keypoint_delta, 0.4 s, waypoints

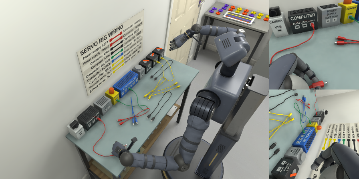R 287 900 1280, -53 75 40, -59 2 -80, 9, tips 15 30 124, 15 64 126, 6 43 74, -10 40 66, -21 38 59. L -65 1150 588, 28 86 42, 84 0 -54, 1, tips 15 -34 124, 16 -56 125, 6 -44 65, -10 -41 57, -21 -41 52. Base. Camera 1172, 0 73 68, 100 0 0

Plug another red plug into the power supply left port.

R500500500503500504497500497t500500500i500500500m500500500r500500500l500500500 L501482500496501503504501498t504471487i506527486m500499498r500498499l500499499 B500500500
